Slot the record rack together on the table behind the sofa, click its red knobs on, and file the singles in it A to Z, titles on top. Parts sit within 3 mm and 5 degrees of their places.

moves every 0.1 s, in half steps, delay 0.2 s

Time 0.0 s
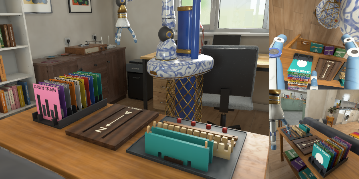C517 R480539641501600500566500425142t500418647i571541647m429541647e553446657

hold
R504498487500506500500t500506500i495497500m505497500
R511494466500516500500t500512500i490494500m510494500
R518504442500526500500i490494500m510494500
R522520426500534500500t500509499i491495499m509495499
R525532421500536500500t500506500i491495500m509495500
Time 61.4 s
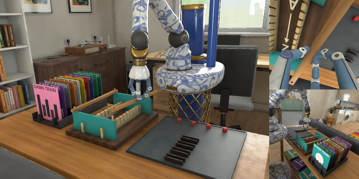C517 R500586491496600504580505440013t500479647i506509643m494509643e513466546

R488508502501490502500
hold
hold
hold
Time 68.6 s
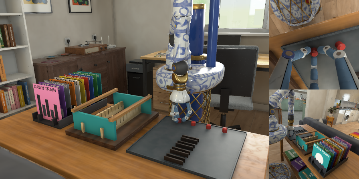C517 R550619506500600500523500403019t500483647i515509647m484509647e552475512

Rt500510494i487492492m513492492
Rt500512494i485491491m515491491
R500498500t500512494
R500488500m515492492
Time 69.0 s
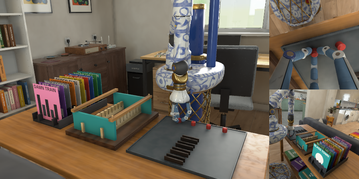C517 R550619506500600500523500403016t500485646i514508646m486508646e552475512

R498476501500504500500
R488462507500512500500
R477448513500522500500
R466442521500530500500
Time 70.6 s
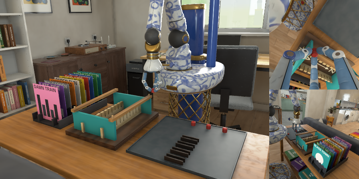C517 R519585522500600499454499411015t500486646i514508646m486508646e537451558

R495502503500502500500
hold
hold
R503510501501500502500
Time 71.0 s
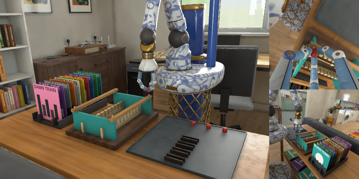C517 R515586525500600500448500415015t500486646i514508646m486508646e536451558

R504522503
R501524502
R500518500
R500508500i485493492m514491492
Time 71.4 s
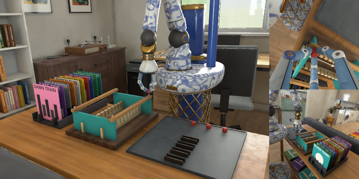C517 R516588525500600500448500415015t500486646i514508646m486508646e534452556

R500502500
hold
hold
R500502500t500514493i482490490m518490490
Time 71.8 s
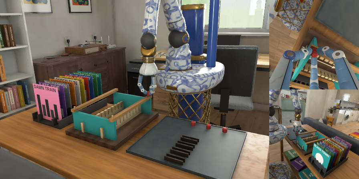C517 R515591525500600500448500415015t500486646i513508646m486508646e532454554

R500504500t500519490i476486484m524486484
R500508500t500520489i475486483m525486483
R500510500t500519489i476486483
R500516500500502500500i477487484
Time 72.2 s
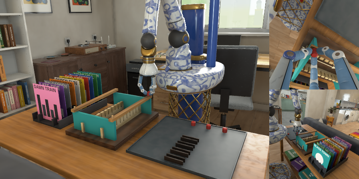C517 R515591525500600500448500415014t500486646i513508645m486508646e532454553

R500522500t500517490m524487484
Rt500518490i477486484m525486484
Rt500520488i475485482m527485481
Rt500521487i473484479m529484479
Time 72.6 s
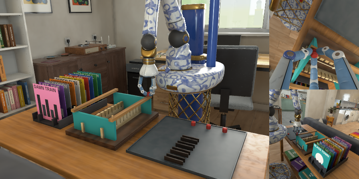C517 R516593525499600500447500415013t500487645i512507645m485507645e531455551

Rt500522487i472483478m530484478
Rt500517491i478487485m524487485
Rt500506497i492495496m509495496
R499506498t500499500i500501500m500500501
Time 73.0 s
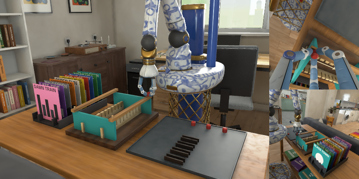C517 R516593525499600500447500415012t500488644i512507644m486507645e531455551

R499504498t500498500i501501500m499501500
R498502501t500498500i501501500m499501500
R498496501i502502500m499501499
R500490500t500497500i503502501m497502500
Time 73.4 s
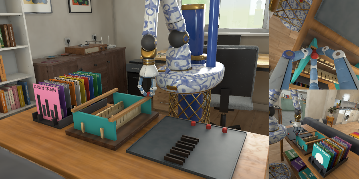C517 R516593525499600500447500415016t500485645i513507644m484508646e531455552

R500474500t500497500i503502500
R504462498i502501500m498501500
R526470486t500497501i502501501
R552486469t500496501i502501501m499501500
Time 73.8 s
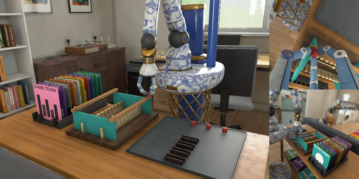C517 R515590525499600500447500415022t500483645i516509645m482510646e533453554

R568508458i503501501m499501501
R576524456t500497501i502501501
R578534455m499501501
R578538455
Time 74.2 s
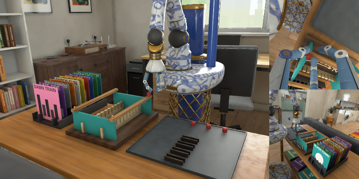C517 R527588518499600500447500415028t500478646i519511646m480511646e540452550

R578540455
R574540457t500499500
R575544459
R573546458
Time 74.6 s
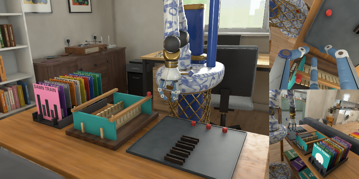C517 R542595509499600501447500415030t500477646i520511647m480511647e544456538

R567548461
R557546467
R544540476
R528530485
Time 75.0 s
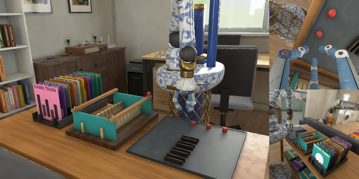C517 R558605500499600501447500415030t500476646i520511647m480511647e555464523

R514516492
R503504496499500498500
hold
hold
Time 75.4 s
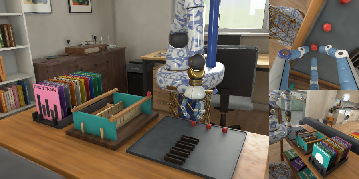C517 R565612497499600501447500415031t500476646i520511647m480511647e561470516

R499520503499498498500
R499538503t500502500i497499500m503499500
R499534503t500508500i496498500m504498500
R501522502t500507500i495497500m504498500
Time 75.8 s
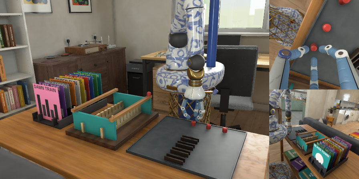C517 R565615497500600500448500415030t500476646i520511647m480511647e560474513

R501512502i496497500m504498500
Rt500504500i495497500m504498500
Rt500501500i499499500m501500500
Rt500505498i493496497m506496497
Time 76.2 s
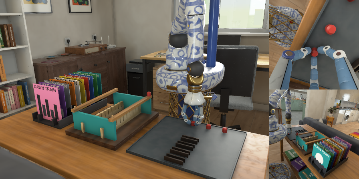C517 R565619497500600500448500415019t500483646i515509647m484509647e562476511

Rt500509495i487493492m512493493
Rt500512494i484491490m516491491
R500498500
R500488500
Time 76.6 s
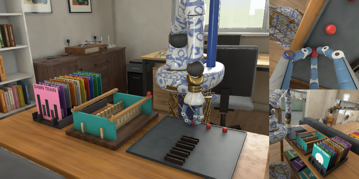C517 R565619497500600500448500415015t500485646i513507646m485508646e562476511

R496474497
R476460490
R454450482
R431450474e421470539
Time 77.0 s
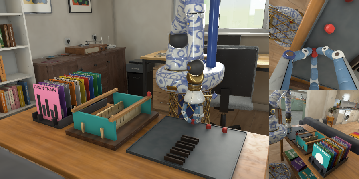C517 R564615496500600500448500415014t500486646i513507646m486508646e558472514

R419454469
R412458464
R413462466
R411466467
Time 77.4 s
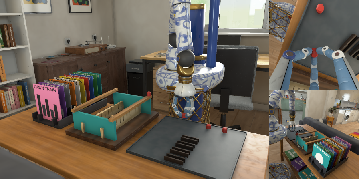C517 R548605490500600500448500415014t500486646i513507646m486508646e541467523

R409468463
R409470463
R410472465
R408472466
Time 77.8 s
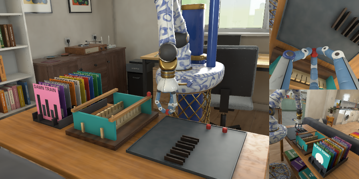C517 R529597482501600500448500415014t500486646i513507646m486508646e530467528

R409472463
R409474463
R409478463
R407480464i486493492
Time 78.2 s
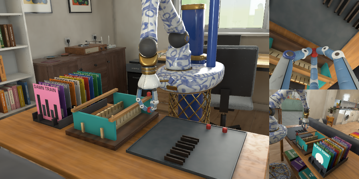C517 R511592475501600500448501415014t500486646i513507646m486508646e523470530

R407482464
R413484466
R418490467
R435498474
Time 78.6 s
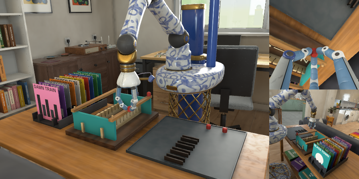C517 R491587467501600500448501415014t500486646i513507646m486508646e514477529

R454504482499500503500
R477504492
R494500497
hold
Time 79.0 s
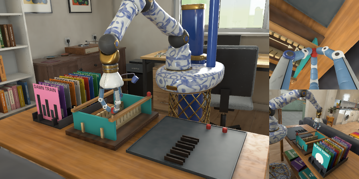C517 R476586461501600500448501415014t500486646i513507646m486508646e508486525

hold
R503508501
R504516500
R503520501
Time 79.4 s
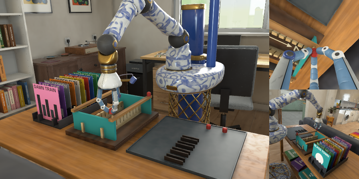C517 R476586461500600500448500415014t500486646i513507646m486508646e508485525

R503518501
hold
R500502500
R500500500
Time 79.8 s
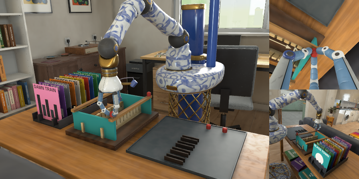C517 R476590461500600500448500415014t500486646i513507646m486508646e508487524

hold
Rt500513493i483492490m518490489
R500502500t500517490i478489486m523487485
R500504500t500518490i478488485m524486484
R500508500i477487484m524486483
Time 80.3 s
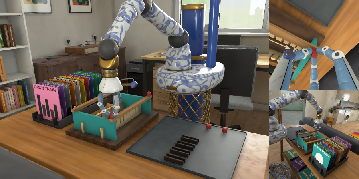C517 R476591461500600500448500415014t500486645i513507646m486508646e508487524

R500510500t500519489i476487483m525485482
R500516500
R500522500i475487483m526485482e491512500
R500520500500500500500t500520488i475487483m526485481
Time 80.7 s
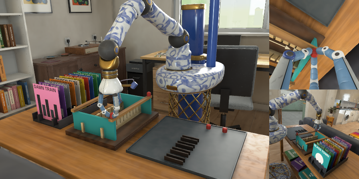C517 R476592461500600500448500415013t500486645i512507645m486508645e508488524

Rt500521487i473485480m527485480
Ri473484479m528484479
Rt500522486i472484478m529484478
Rt500518490i477487484m524487484
R498514501t500506497i491495496m509495496
R498510501t500499500i500500501m500500501
R500506500t500499500i501501500m499501500
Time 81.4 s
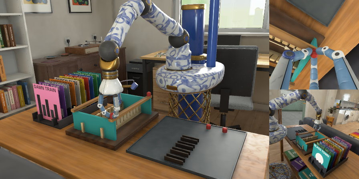C517 R476592461500600499448499415013t500486645i512506645m486508645e507488524

R500502500t500499500i501501500m499501500
R498496501t500498500i501501499m499501499
R498488501t500497500i503502500m498501500
R500474500t500497500m498501500
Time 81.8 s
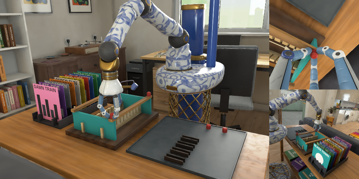C517 R477592461500600500448500415018t500484645i514508645m484509646e507488524

R505464502m499501500
R534468509t500497501i503502501m498501501
R566476516t500497501m498501501
R590492523t500497501i503502501m498501501
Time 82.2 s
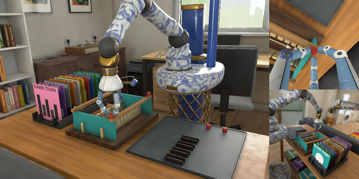C517 R478587461500600499448500415023t500481645i517509645m482510645e509483526

R603508526t500498501
R606518526t500498501
R606522526m499501500
R606524526
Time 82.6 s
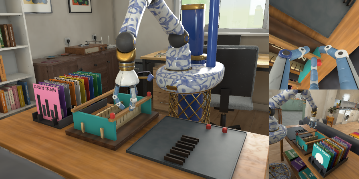C517 R498586466499600499448499415029t500478646i520511646m481511646e519473528

R603524526
R601526527
R603528526
R605530525
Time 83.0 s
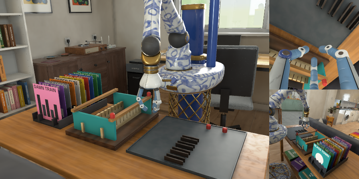C517 R521592472499600499448499415030t500477647i520511646m480512646e529468527

R601530527
R601532527
R600532525
R602532524
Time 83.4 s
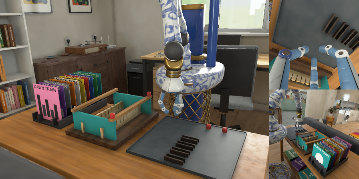C517 R541598477499600500448499415030t500477647i520511646m480512646e538467523

R600534525
R598534524
R590534523
R572528520499500498500
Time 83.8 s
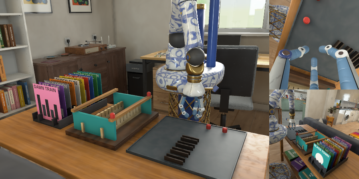C517 R566606484499600500448499415030t500477647i520511646m480512646e557470517

R551522513
R526512506
hold
hold
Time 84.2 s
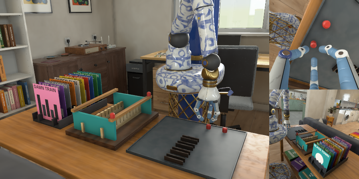C517 R579611487500600499448499415030t500477647i520511646m480512646e567473514

hold
R500520500
R498538501502500499500t500503500i498499500m502499500
R499534498t500505500i496498500m507496500
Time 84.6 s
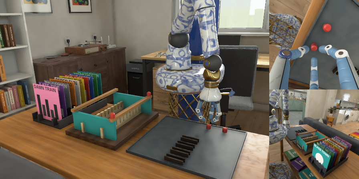C517 R580612488500600499448499415030t500477647i520511646m480512646e568474513

R500522500t500505500m504498500
R501510502t500505500i496498500m504498500
Rt500505500i496498500m504498500
R498500501i496498500
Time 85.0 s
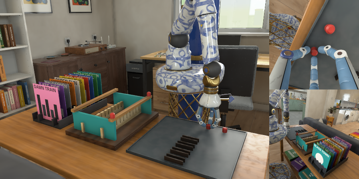C517 R580619488500600500448500415022t500481647i517510646m484509646e569479509

Rt500503498i496498498m504498498
Rt500508496i490494495m509494495
Rt500512494i485491491m515491491
R500498500t500512494i485491491m515491491
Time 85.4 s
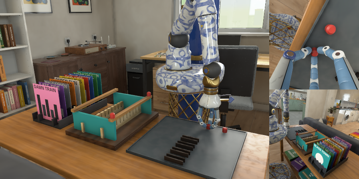C517 R580619488500600500448500415017t500484647i515508647m486508647e569479509

R500488500
R498474501
R488450507e471462530
R475430516e455446547
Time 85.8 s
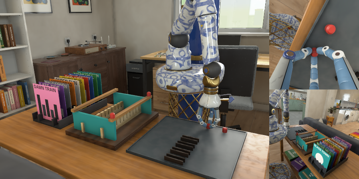C517 R580618488500600500448500415014t500485646i514508646m487508646e568477511

R455428527
R438434536
R426444543
R421452548
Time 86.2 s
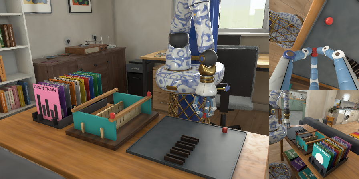C517 R572603492500600500448500415014t500485646i514508646m487508646e557464524

R420458549
R418464550
R414470552
R414472552
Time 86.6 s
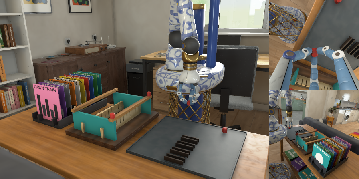C517 R555593502501600500448500415014t500485646i514508646m487508646e547456539

R414474552
R412478553
R410480552
R411482554
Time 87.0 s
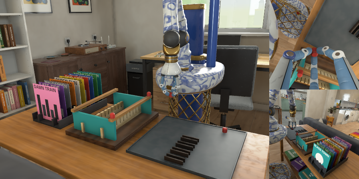C517 R539588512501600500448500415014t500485646i514508646m487508646e542452549

R411484554
R410484552
R410488552
R409490554502500504500
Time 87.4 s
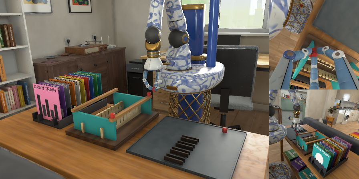C517 R517583525502600500448500415014t500485646i514508646m487508646e538450561

R409492554
R411496554
R408500553
R408502553
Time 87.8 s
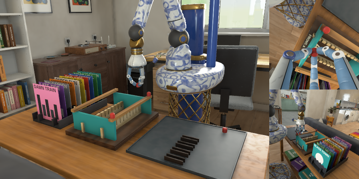C517 R500581535501600500448500415014t500485646i514508646m487508646e533451565

R414508552
R421514548e448522522
R438518536
R458518523
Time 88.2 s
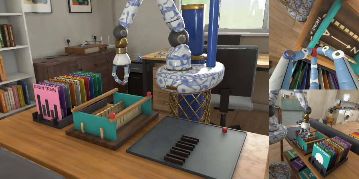C517 R478582548501600500448500415014t500485646i514508646m487508646e521456571

R479512512
hold
hold
hold
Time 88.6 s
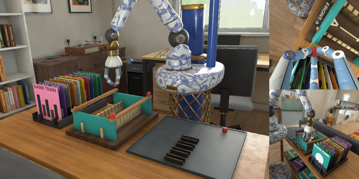C517 R470586553501600500448500415014t500485646i514508646m487508646e516458572

hold
R497506499
R495514498
R496514500
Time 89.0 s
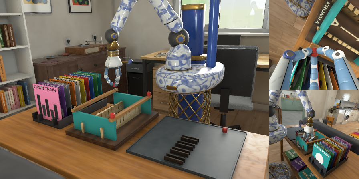C517 R470586552500600500448500415014t500485646i514508646m487508646e516458572

R498510501
R500512500
R500514500
hold
